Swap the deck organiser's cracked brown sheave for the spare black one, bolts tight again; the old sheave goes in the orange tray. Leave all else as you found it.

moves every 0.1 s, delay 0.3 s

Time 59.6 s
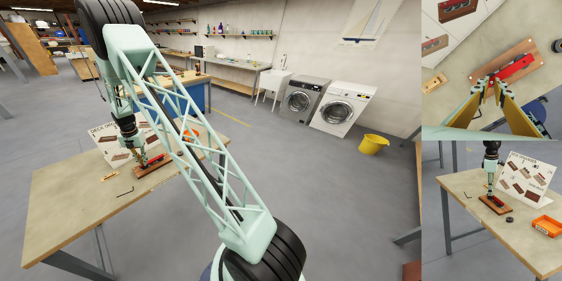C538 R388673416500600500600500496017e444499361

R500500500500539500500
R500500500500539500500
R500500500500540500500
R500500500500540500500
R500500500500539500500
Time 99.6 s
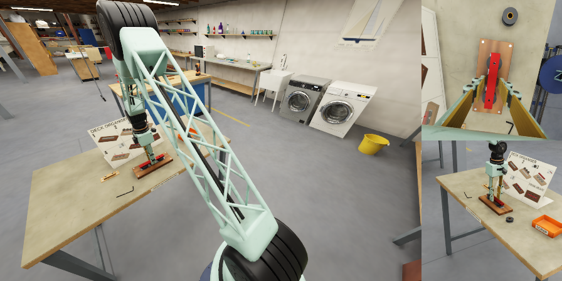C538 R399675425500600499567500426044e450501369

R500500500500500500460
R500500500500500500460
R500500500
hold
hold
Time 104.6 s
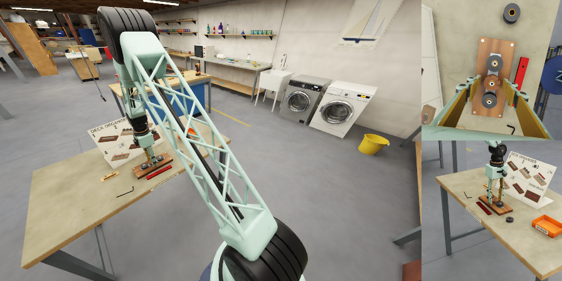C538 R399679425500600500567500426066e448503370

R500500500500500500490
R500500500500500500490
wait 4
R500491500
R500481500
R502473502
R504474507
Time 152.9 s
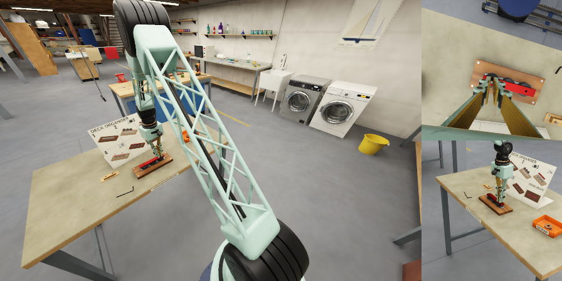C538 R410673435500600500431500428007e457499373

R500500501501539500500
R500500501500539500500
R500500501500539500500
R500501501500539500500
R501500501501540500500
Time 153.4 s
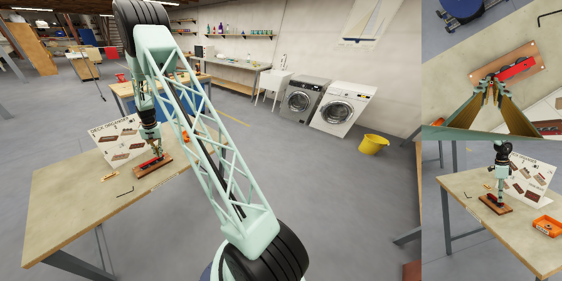C538 R410673435500600500400500496007e457499373

R501500501501540500500
R501500501500539500500
R501500501500539500500
R501501501500540500500
R501501500501539500500
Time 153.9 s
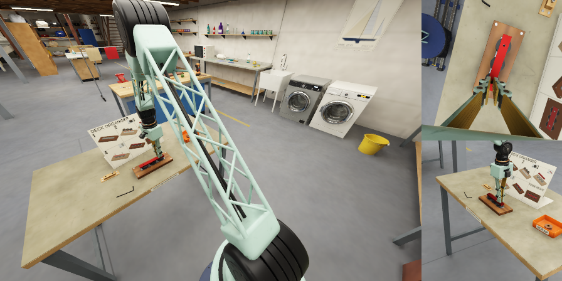C538 R410673435500600500425500566007e457499373

R501501500500539500500
R501501500500540499500
R501500501499540499500
R501500500500534500500
R501500500501523501500
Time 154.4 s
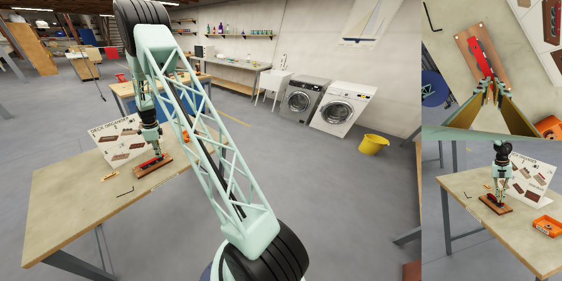C538 R409673435499600500492500600007e457499373

R501500500501513500510
R501500500499506499509
R501500500499501499500
hold
R499501500500492500500
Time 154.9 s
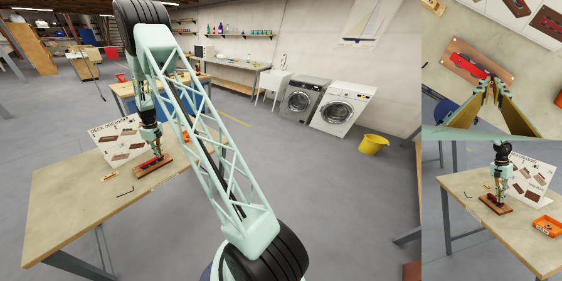C538 R410673435499600501539500592014e458499373

R500500500500476500500
R500500500500464500500
R500500500500461500500
R500500500500460500500
R500500500500460500500
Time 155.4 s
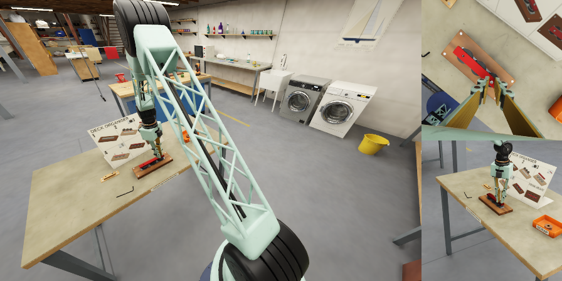C538 R410673435500600500515500599017e457499373

R500500500500461500500
R500500500500461500500
R500500500500460500500
R500500500500460500500
R500500500500461500500
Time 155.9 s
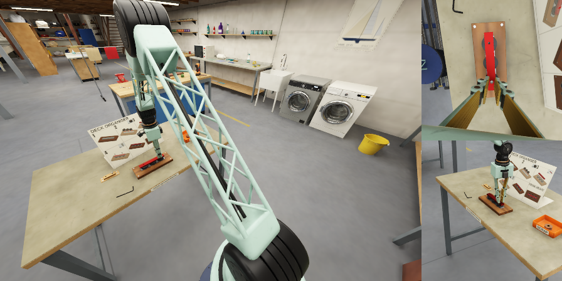C538 R410673435500600500443500582017e457499373

R500500500500461500500
R500500500500460500500
R500501500500461500500
R500500500500461500500
R500499500500461500500
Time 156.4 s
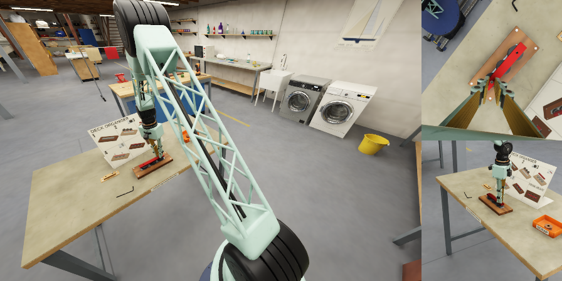C538 R410673435500600500402500519017e457499373

R500500500500461500500
R500500500500461500500
R500500500500460500500
R500500500500460500500
R500500500500461500500
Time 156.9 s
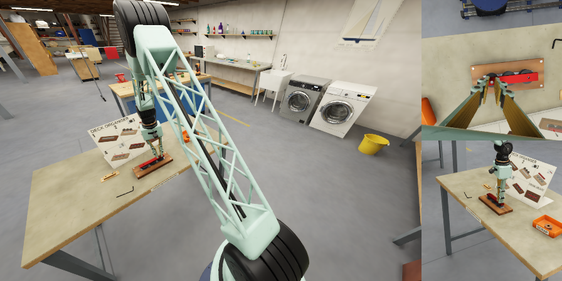C538 R410673435500600500416500446017e457500373

R500500500500461500500
R500500500500461500500
R500500500500461500500
R500500500500461500500
R500500500500460500500
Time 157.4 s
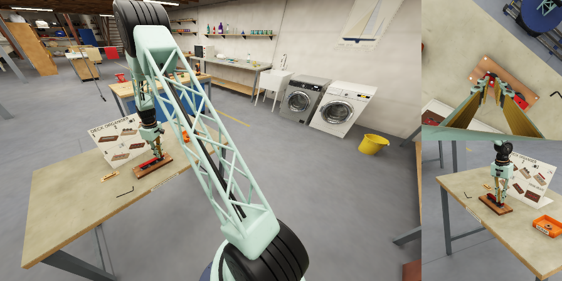C538 R410673435500600500476500403017e457500373

R500500500500460501500
R500500500500461501500
R501500500500461500500
R500500500500461500500
R500500500500460500500
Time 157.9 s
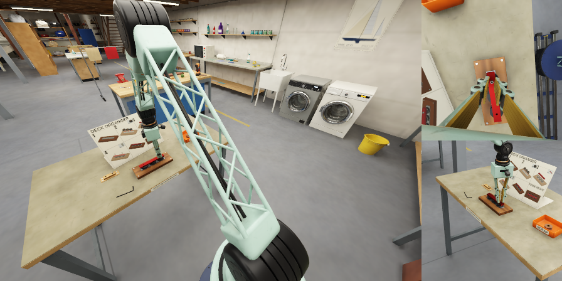C538 R410673435500600500550500414017e457500373

R500500500500460500500
R500500500500461500500
R500500500500462500500
R500500500500470500500
R500500500500480500500
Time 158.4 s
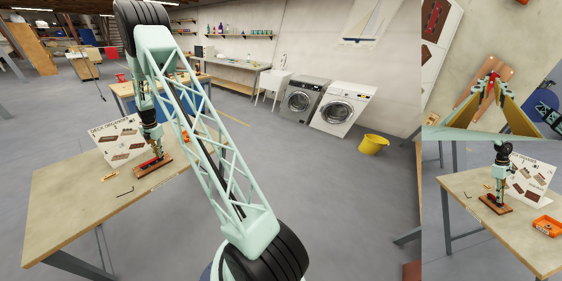C538 R410673435500600500596500472017e457500373

R500500500500490500500
hold
hold
R500500500500501500483
hold
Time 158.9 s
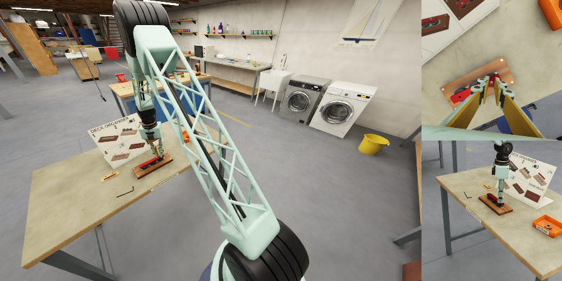C538 R410673435500600500599500514017e457500373

hold
hold
hold
hold
R500500500500517500500
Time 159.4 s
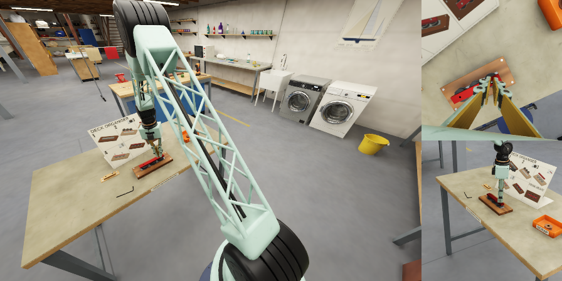C538 R410673435500600500599500513007e457500373

R500500500500534500500
R500500500500539500500
R500500500500539500500
R500500500500539500500
R500500500500539500500
R500500500500539500500
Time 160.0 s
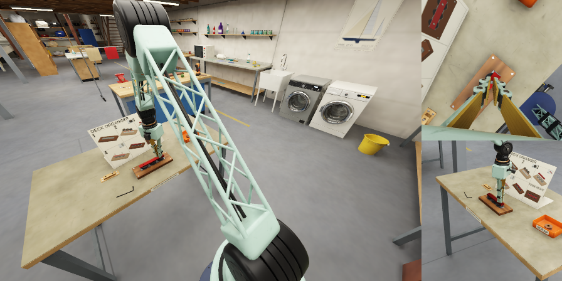C538 R410673435500600500594500465007e457500373

R500500500500539500500
R500500500500540500500
R500500500500540500500
R500500500500539500500
R500500500500539500500
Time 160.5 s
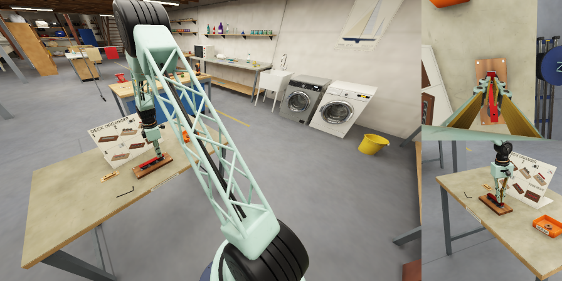C538 R410673435500600500544500410007e457499373

R500500500500539500500
R500500500500539500500
R500500500500539500500
R500500500500539500500
R500500500500539500500
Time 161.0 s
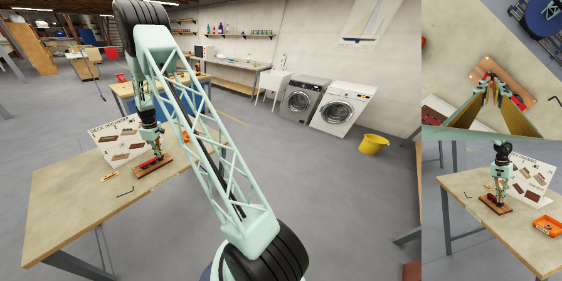C538 R410673435500600500469500405007e457499373

R500500500500540500500
R500500500500540500500
R500500500500539500500
R500500500500539501500
R500500500500539501500
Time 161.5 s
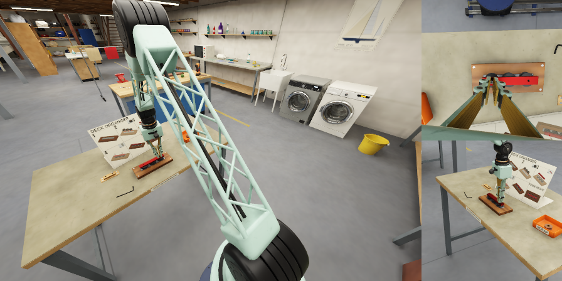C538 R410673435500600500412500453007e457499373

R500500501500539500500
R500500501499539499500
R500500500500539500500
R500500500501540501500
R500500500501540501500
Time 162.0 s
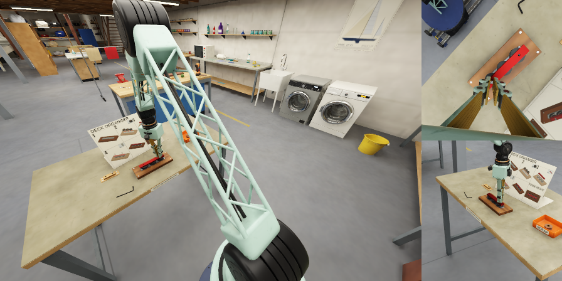C538 R410673435500600500404500526007e457499373

R500500501499539500500
R500500501499539500500
R500500500500540500500
R500500500501540500500
R500500500500539500500
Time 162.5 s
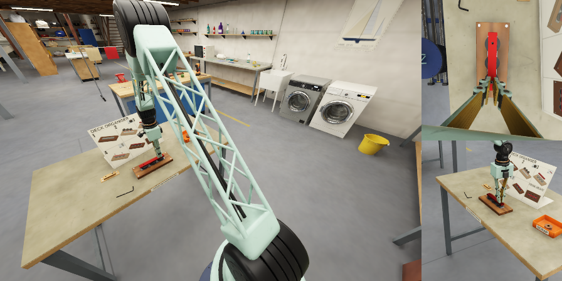C538 R410673435500600499448501586007e457499373

R500500500500539500500
R501500500500534500500
R501500500500524500500
R501500500500514500510
R500500500500505500509
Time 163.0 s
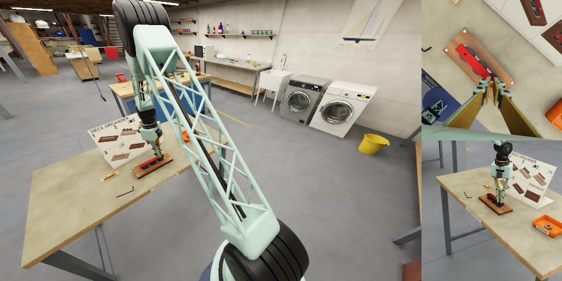C538 R410673435500600500521500598007e457499373

hold
hold
hold
hold
R500500500500492500500
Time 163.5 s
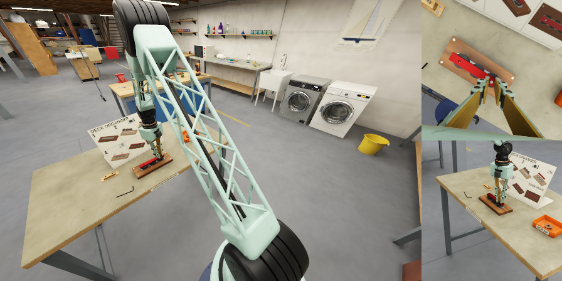C538 R410673435500600500538500592017e457499373

R500500500500476500500
R500500500500465500500
R500500500500461500500
R500500500500460500500
R500500500500460500500
R500500500500460500500
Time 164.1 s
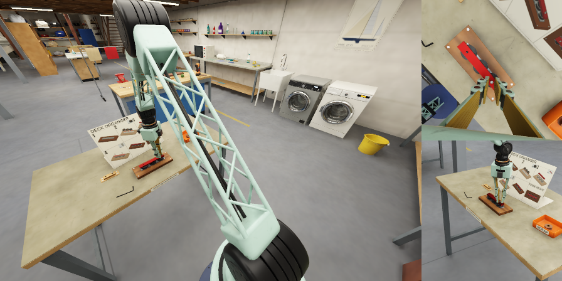C538 R410673435500600500500500600017e457499373

R500500500500461500500
R500500500500461500500
R500500500500461500500
R500500500500460500500
R501500500500461500500
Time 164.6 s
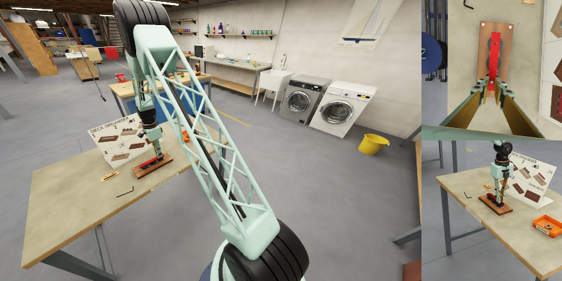C538 R410673435500600500431500572017e457499373

R501500500500461500500
R500500500500461500500
R499500500500461500500
R500500500500460500500
R500500500500460500500
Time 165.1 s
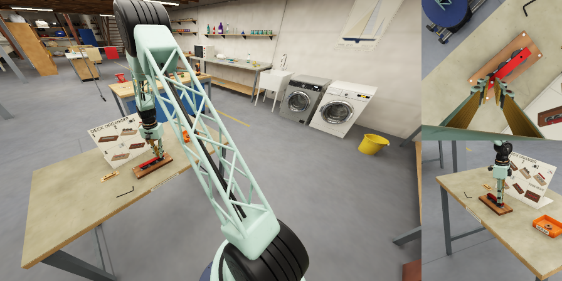C538 R410673435500600500400500504017e457499373

R500500500500461500500
R500500500500461500500
R500500500501460500500
R500500500501461500500
R500500500500461500500
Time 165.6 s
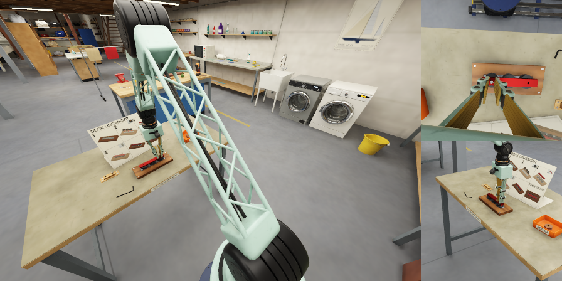C538 R410673435500600500425499434017e457500373

R500500500500461500500
R500500500500461500500
R500500500500460500500
R500501501500460500500
R500500500500461500500
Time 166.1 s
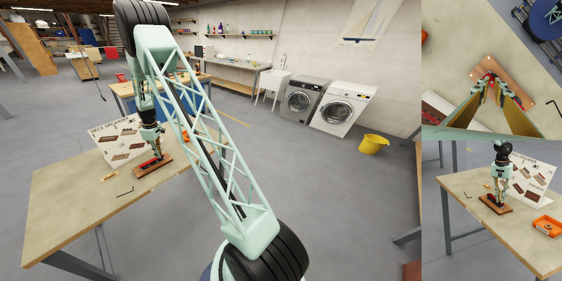C538 R410673435500600500491500400017e457499373

R500500500500461500500
R500500500500461500500
R500500500500461500500
R500500500500461500500
R500500500500461500500
